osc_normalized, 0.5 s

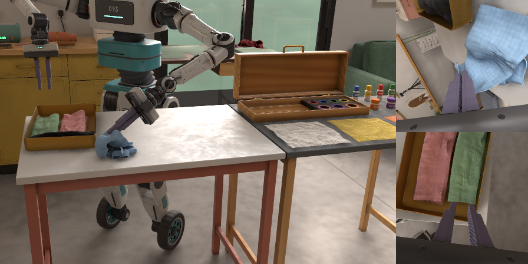R 466 -106 139, 19 22 -96, 67 -74 -4, 24. L 618 346 82, 81 -30 -50, -36 40 -84, 2. Base. Camera 1747 1252 618, -83 -43 -35, -47 88 3

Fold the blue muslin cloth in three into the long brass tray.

[-0.050, 0.069, 0.188, 0.030, -0.073, 0.102, 0.63, -0.095, 0.031, 0.312, -0.242, 0.401, 0.238, 0.98, 0.000, 0.000, 0.000]
